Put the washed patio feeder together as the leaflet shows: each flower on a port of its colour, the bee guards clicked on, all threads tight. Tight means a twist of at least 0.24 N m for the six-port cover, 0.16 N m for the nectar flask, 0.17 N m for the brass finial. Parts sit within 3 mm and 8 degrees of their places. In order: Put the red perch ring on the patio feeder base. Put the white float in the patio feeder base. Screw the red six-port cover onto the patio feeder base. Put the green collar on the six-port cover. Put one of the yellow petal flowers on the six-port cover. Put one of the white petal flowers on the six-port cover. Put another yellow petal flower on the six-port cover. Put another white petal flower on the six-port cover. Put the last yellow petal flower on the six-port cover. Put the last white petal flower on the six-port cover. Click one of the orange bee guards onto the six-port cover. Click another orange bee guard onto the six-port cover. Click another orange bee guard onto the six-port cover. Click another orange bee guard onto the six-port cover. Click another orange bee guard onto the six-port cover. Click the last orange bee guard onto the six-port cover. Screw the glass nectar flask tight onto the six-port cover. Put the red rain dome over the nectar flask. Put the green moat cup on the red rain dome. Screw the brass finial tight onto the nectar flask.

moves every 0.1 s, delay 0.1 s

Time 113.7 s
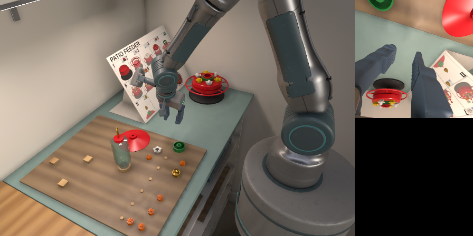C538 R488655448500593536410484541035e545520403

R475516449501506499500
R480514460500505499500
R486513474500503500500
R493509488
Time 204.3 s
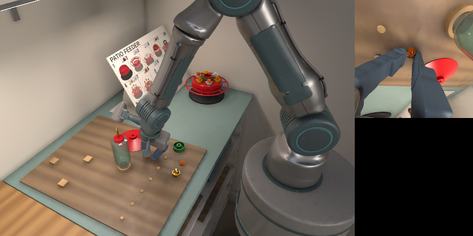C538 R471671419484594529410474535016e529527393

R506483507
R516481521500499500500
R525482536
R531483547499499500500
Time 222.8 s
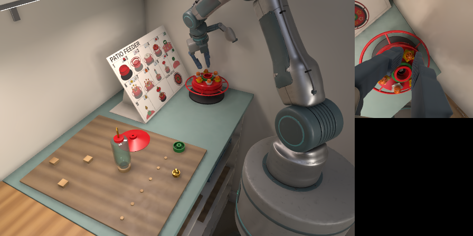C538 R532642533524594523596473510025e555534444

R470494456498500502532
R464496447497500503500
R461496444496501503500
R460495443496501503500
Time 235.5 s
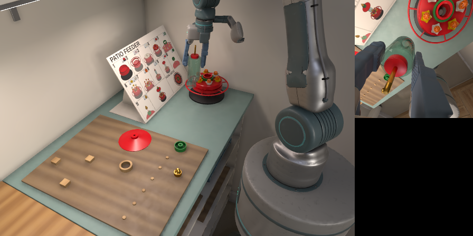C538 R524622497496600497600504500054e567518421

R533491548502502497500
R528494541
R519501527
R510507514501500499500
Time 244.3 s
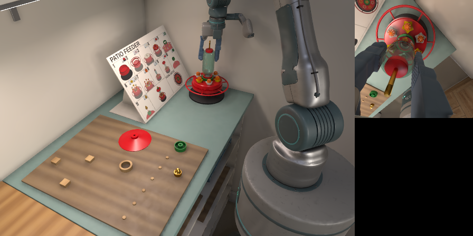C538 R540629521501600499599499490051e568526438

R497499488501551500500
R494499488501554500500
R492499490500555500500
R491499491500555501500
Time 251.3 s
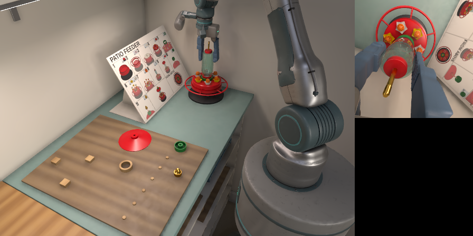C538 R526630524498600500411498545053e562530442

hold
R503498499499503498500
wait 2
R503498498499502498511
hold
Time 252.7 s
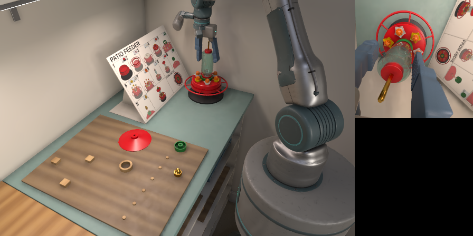C538 R523629521500600500413500549064e561530441

R477498456
R472499448
R469499442
R467500440
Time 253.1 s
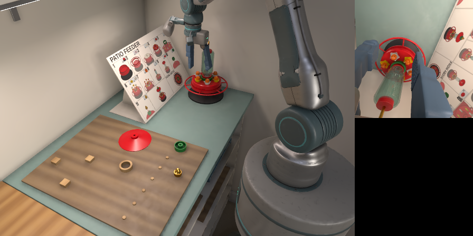C538 R515629505500600500413500549064e559524430

R466502441
R463507444500499501500
R460512447501499502500
R457518450501499504500
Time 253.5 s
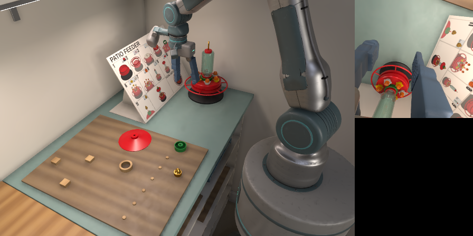C538 R498632478500600501412499548064e556520418

R455522454501498505500
R454527459502497505500
R453531462502497506500
R452533463502497507500
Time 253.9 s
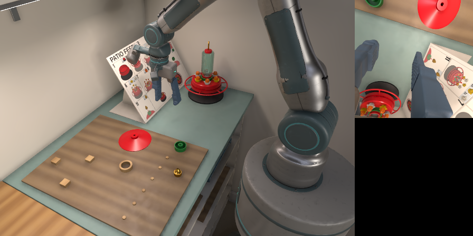C538 R479642460494600504411493545064e548521413

R453532464502497507500
R456530467503497506500
R462526471502498505500
R473521480501499504500
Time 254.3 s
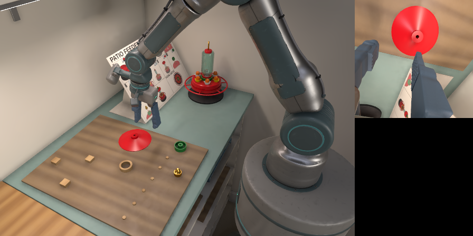C538 R460655445486599508410484541064e535527410

R483515489501499503500
R492508496
hold
hold
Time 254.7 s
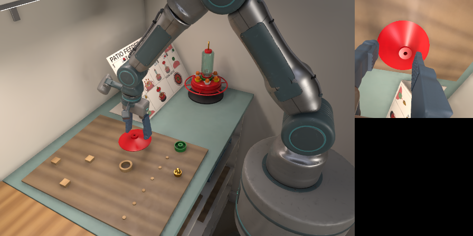C538 R453661440483598509410481540064e528531409

hold
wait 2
R502499501
R502499502
hold
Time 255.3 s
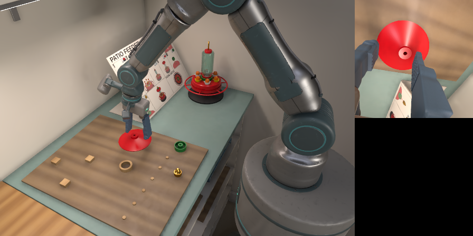C538 R453661441483598508410481540064e528531409

hold
hold
R500506499500500500473
R499513499
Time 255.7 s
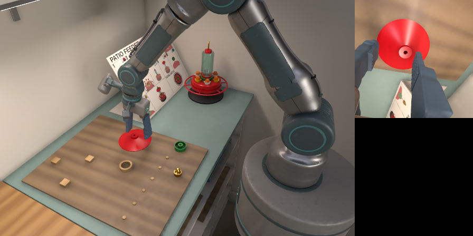C538 R453661441483598508411481540064e528531409

R500515499
R502510499
R503504499
hold
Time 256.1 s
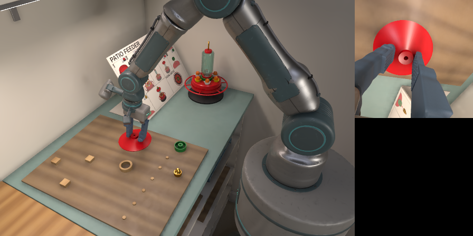C538 R453667441483598508410481540037e525534410

hold
R500499500500500501483
hold
hold
hold
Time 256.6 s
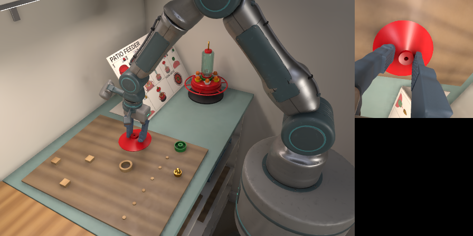C538 R453667441482598508411480540036e525534411

hold
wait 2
R501499500500500500490
R501493500
R501483500
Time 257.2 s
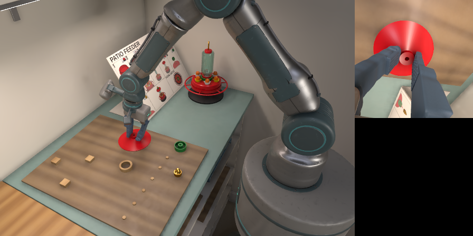C538 R453667441482598508411480540027e525534411

R507474506
R519469517499500499500
R532470530
R542474539
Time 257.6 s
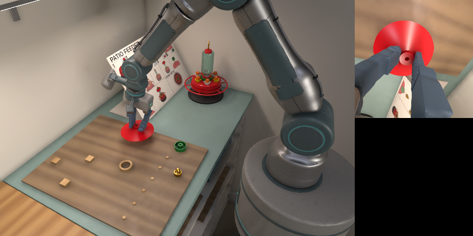C538 R458656446483598508410481540026e531529410

R546477543
R546475545500500499500
R546473544
R545470543
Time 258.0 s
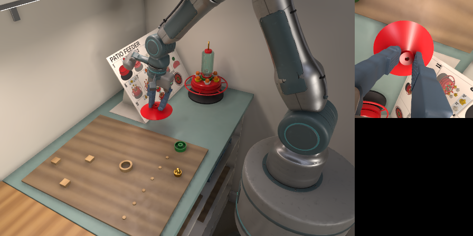C538 R477646464483598507410481540026e545523414

R544467542
R543465541
R542465541
R542465541
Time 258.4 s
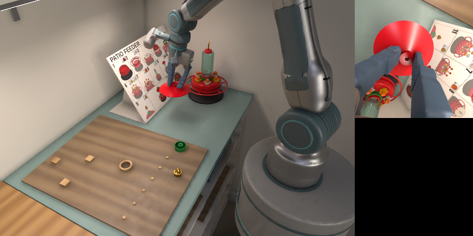C538 R495633482483598507410482540026e558519416

R541466539
R537469535
R530475528
R521482520
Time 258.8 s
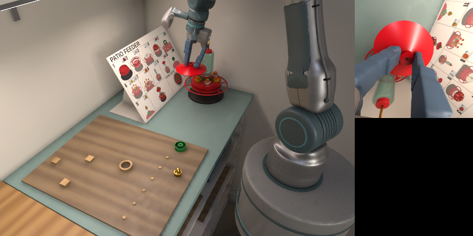C538 R511620498483598507410481540026e566517418

R512489511
hold
hold
R500498499
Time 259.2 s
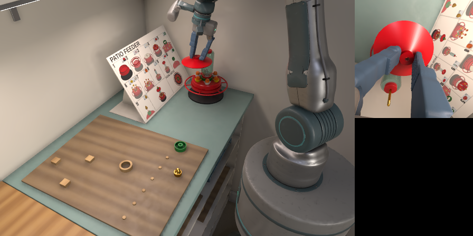C538 R515616502483598507410482540026e568517419

hold
R501494499
R501486498
R502474501
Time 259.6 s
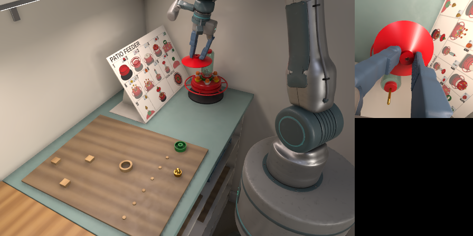C538 R515615502484598507410482540026e568517419

R505463505
R512462515
R521468529500500501500
R526481537
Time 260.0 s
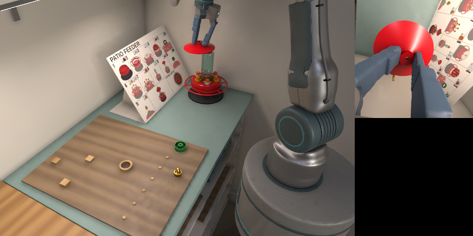C538 R519601507483598507410482540026e570517418

R527494537500500501500
R521502529
R514506518
R507505508
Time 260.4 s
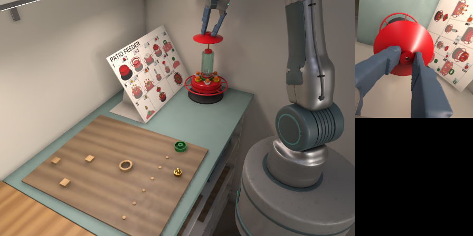C538 R528599522482598507411481540026e571520427

hold
hold
hold
hold
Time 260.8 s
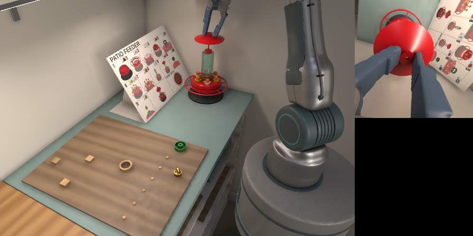C538 R529601523482598507410481540026e571521429

hold
R500498497
hold
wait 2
R500506499
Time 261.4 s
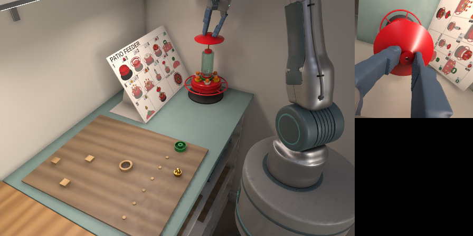C538 R529600523482598507410481540026e571521429

R500511499500500501500
R501511499
R501507499
R501505498
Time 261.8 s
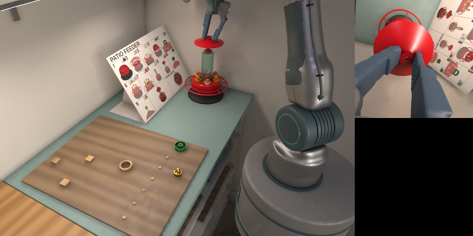C538 R529605523481598507411480540026e571521430

R500506498
R501508498
R501511498
R501512498
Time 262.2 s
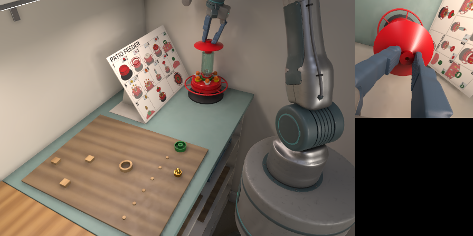C538 R529608523481598507411480540026e571522430

R500513498
R501513498
R501511498
R501506498
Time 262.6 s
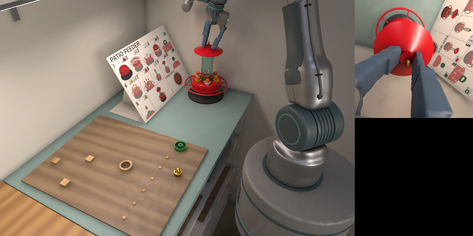C538 R529614523481598507411480540026e570522432

hold
hold
hold
R501498498500500500527
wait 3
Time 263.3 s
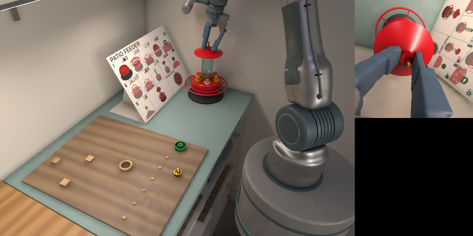C538 R529616523481598507411480540029e570523432

hold
hold
R501494499
R501486498
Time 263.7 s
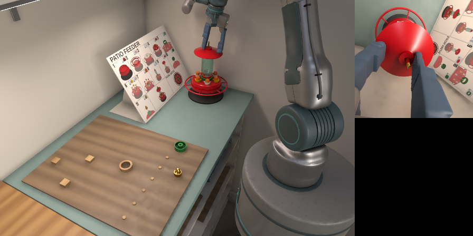C538 R529616523481598507411480540054e570523432

R496484489500500498500
R485491473499500495500
R475504456498500494500
R473516446498500495500
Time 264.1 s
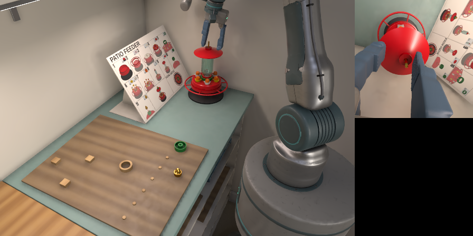C538 R527612518484599507410483540054e569521428

R476525442498500496500
R478529441
R480531441499500498500
R481532441
